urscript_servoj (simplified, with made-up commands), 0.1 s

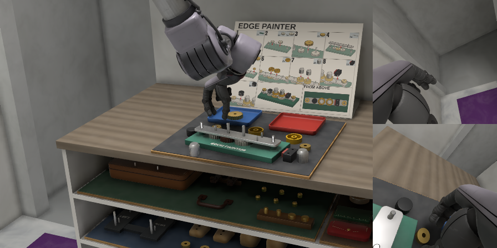R joints 5 25 82 56 -65 -57, 459 -368 71, 0 0 -100, 69 73 0, 38, tips 15 19 124, 23 73 126, 5 72 126, -11 41 62, -27 39 55. L joints 22 23 85 23 -70 -2, 592 425 230, 0 0 -100, -100 0 0, 96, tips 15 12 123, 26 -105 124, 5 -106 125, -16 -106 122, -40 -102 103. Torso joints 623. Base. Camera -985 -478 599, 92 13 -36, 11 -99 -7
right: servoj([0.0835, 0.4409, 1.4349, 0.9693, -1.1402, -1.0018])
right: rq_move(153)
right: set_thumb([0.015, 0.019, 0.124])
right: set_index([0.023, 0.073, 0.126])
right: set_middle([0.005, 0.072, 0.126])
right: set_ring([-0.011, 0.041, 0.062])
right: set_little([-0.027, 0.039, 0.055])
left: servoj([0.3838, 0.3946, 1.4809, 0.4069, -1.2265, -0.0365])
left: rq_move(0)
left: set_thumb([0.015, 0.012, 0.123])
left: set_index([0.026, -0.105, 0.124])
left: set_middle([0.005, -0.106, 0.125])
left: set_ring([-0.016, -0.106, 0.122])
left: set_little([-0.040, -0.102, 0.103])
set_torso([0.623])
set_base([0.000, 0.000, 0.0000])

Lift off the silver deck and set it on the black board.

right: servoj([-0.1709, 0.4990, 1.7270, 0.7167, -0.9298, -0.3833])
right: rq_move(117)
right: set_thumb([0.015, 0.013, 0.125])
right: set_index([0.024, 0.080, 0.126])
right: set_middle([0.005, 0.080, 0.126])
right: set_ring([-0.012, 0.040, 0.066])
right: set_little([-0.027, 0.038, 0.058])
left: servoj([0.3832, 0.3946, 1.4818, 0.4052, -1.2264, -0.0363])
